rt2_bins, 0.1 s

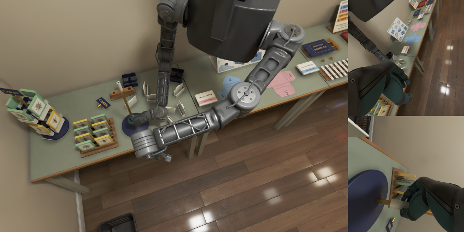R 356 -388 109, -18 -82 -53, 97 -25 6, 18, tips 15 30 124, 24 62 126, 6 64 124, -10 43 56. L 586 -31 494, 27 3 -96, 96 9 28, 23, tips 15 -28 125, 24 -66 126, 6 -66 125, -10 -40 66. Base. Camera 792 148 1311, -42 -22 -88, -44 90 -1

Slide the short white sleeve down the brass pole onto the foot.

0 128 128 119 128 128 128 248 128 128 128 128 128 128 128 128 128 128 128 128 128 128 128 128 128 128 194 128 128 128 128 128 128 128 128 128 128 128 128 128 128 128
